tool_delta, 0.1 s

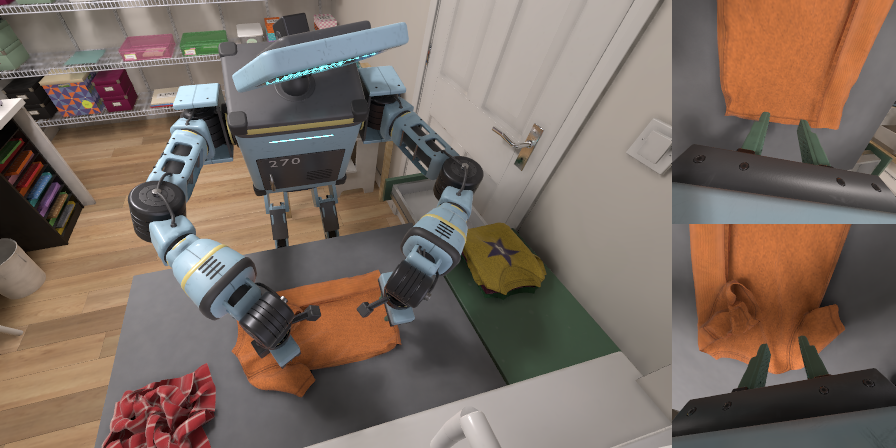R -124 704 281, -4 99 16, 63 15 -76, 40. L 129 719 386, -6 96 27, -20 -27 94, 39. Base. Camera 1553, 0 73 69, 100 0 0

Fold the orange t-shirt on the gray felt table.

R489534501488494495502 L504459493514500500502
